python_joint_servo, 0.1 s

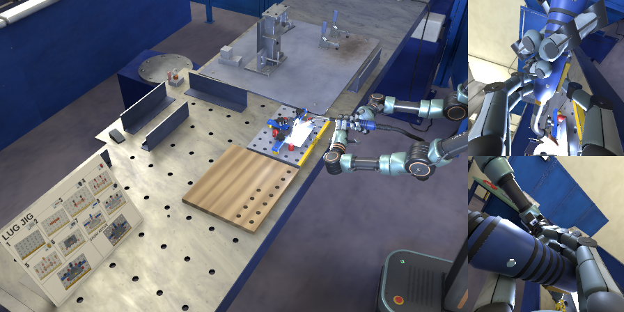R joints 6 3 80 99 -78 -49, 504 -32 136, 23 97 10, 70 -24 67, 0, tips 0 -4 139, 12 4 141, -12 9 142. L joints 32 -7 40 91 -86 -95, 554 -70 124, 0 -100 10, -24 -9 -97, 39, tips 0 32 145, 12 -23 146, -12 -26 146. Torso joints 927. Base. Camera 454 1460 1283, 27 -69 -67, -94 -34 -3
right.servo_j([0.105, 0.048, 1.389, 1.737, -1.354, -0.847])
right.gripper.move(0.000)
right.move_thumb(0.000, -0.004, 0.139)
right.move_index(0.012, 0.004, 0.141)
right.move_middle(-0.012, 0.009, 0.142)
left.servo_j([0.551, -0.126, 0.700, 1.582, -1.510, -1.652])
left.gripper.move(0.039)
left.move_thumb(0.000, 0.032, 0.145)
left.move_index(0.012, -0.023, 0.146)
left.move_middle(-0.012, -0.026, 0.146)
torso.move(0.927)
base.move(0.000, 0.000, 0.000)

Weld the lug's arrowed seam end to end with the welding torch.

right.servo_j([0.089, 0.049, 1.419, 1.723, -1.330, -0.798])
right.move_thumb(0.000, 0.004, 0.136)
right.move_index(0.012, 0.001, 0.140)
right.move_middle(-0.012, -0.003, 0.137)
left.servo_j([0.545, -0.129, 0.711, 1.577, -1.508, -1.647])
left.gripper.move(0.023)
left.move_thumb(0.000, 0.016, 0.141)
left.move_index(0.012, -0.012, 0.143)
left.move_middle(-0.012, -0.015, 0.143)
